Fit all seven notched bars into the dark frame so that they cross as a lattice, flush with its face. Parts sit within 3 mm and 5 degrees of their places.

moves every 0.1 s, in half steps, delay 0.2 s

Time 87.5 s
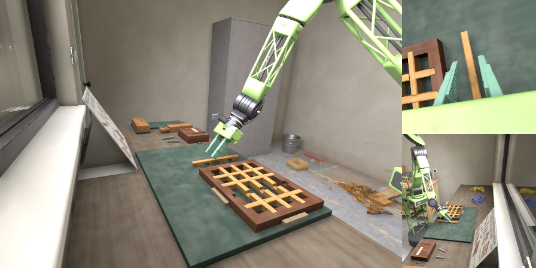C517 R512581433442577472457500590035e595428432

R500514500
hold
hold
R500498500501500498465
R500500500
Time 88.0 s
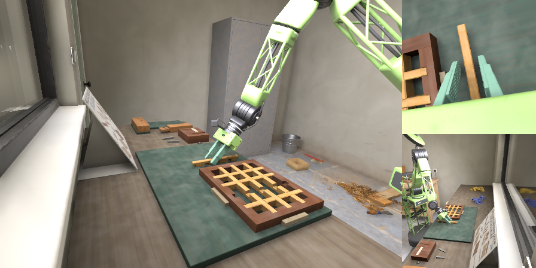C517 R511586433442577472457500590035e592431434

hold
hold
hold
hold
hold
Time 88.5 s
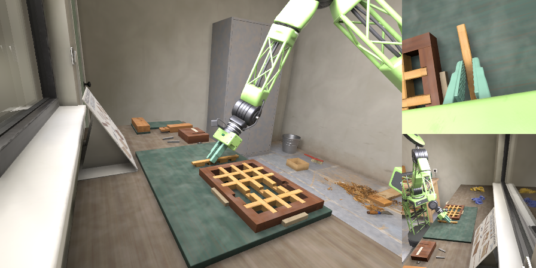C517 R511586433443577473457500590015e592431433

hold
R502472497
R506448490
R522442464
R535460437
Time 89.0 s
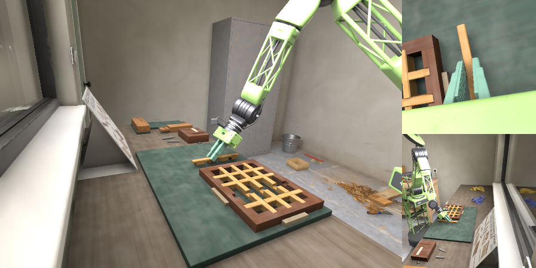C517 R512582433443577473457500590014e593430433

R545472417499500497500
R549478415
R548486412
R551488412501500498500
R551492412
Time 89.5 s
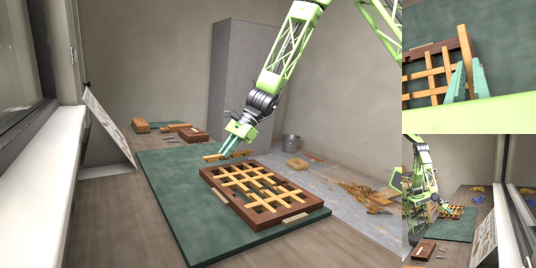C517 R522573415443578473457500590014e602418420

R550494413501498498500
R549500415500498496500
R548502417
R543510425
R535518437
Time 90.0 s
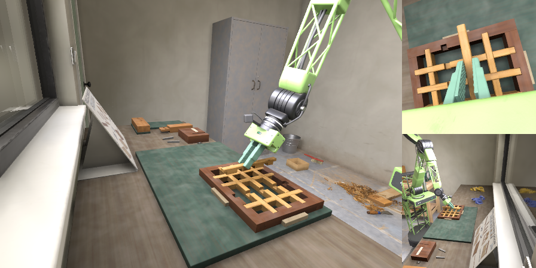C517 R535571391445579474457500590014e606412404

R521530461
R510534483501500498500
R502524497
hold
R500500500
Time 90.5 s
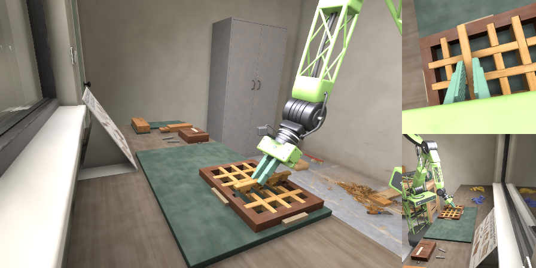C517 R541577380446580474457500590014e602414395

hold
hold
hold
R499512502
R498522499
R498524499
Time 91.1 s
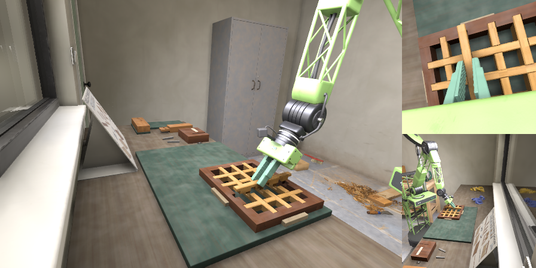C517 R542578380446580474457500590014e601414395

R498516499
R498510499
R497508498
R498506499499500502500
R499508502
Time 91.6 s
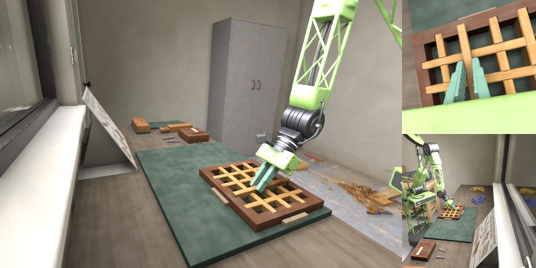C517 R541582380446580474457500590014e597418395

R499512502498500503500
R500510500497500505500
R500508500
hold
hold
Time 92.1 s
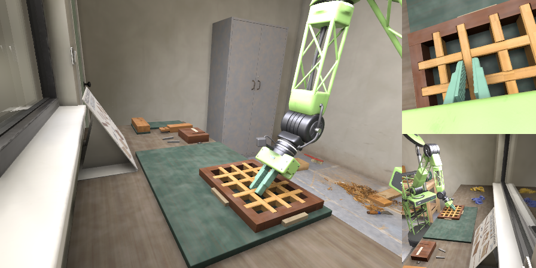C517 R541585380444578473457501590014e594421396

R500504500500500500510
hold
hold
hold
R502486501
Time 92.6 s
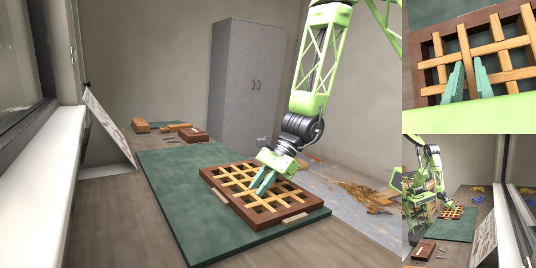C517 R541585380443578473457501590024e593421396

R501460503
R506440517500500500522
R512434542
R516438566500500500540
R519440577500500500537
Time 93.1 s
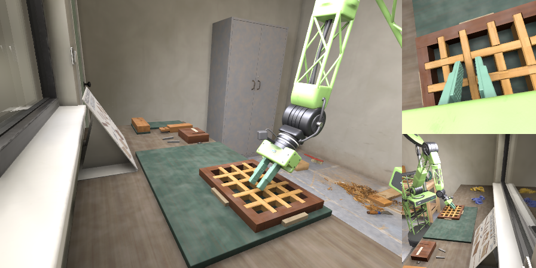C517 R541578381443578472457501590025e600416397

R520446580500500500540
R521452582500500500534
R520458582500500500528
R519462581
R518474574
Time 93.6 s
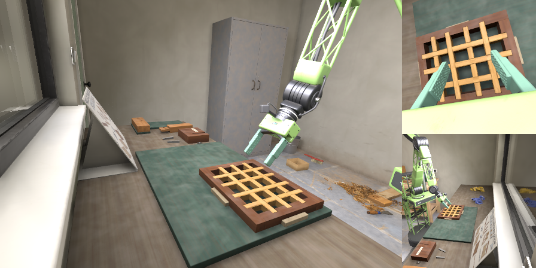C517 R546563401443578472457501590090e618404410

R517492561
R510504541
R505504519
hold
hold
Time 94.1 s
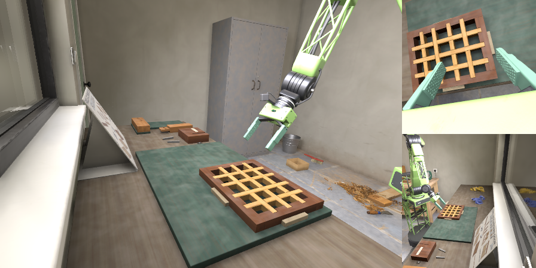C517 R551558418443578472457501590104e626401420

hold
hold
hold
hold
hold
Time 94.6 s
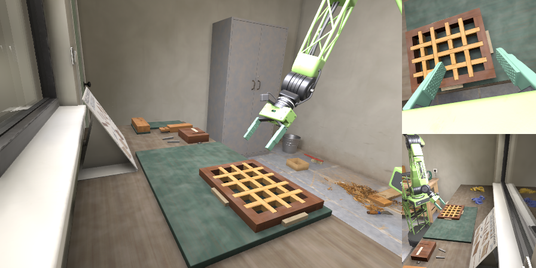C517 R551558419443578472457501590104e626401421

hold
hold
hold
hold
hold
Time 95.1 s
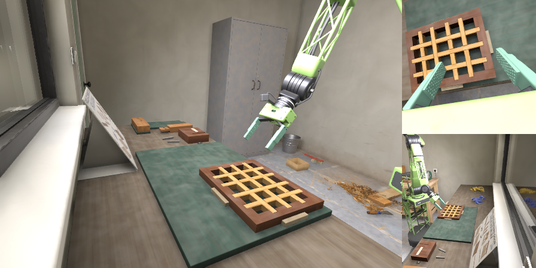C517 R551558419443578472457501590104e626401421

done
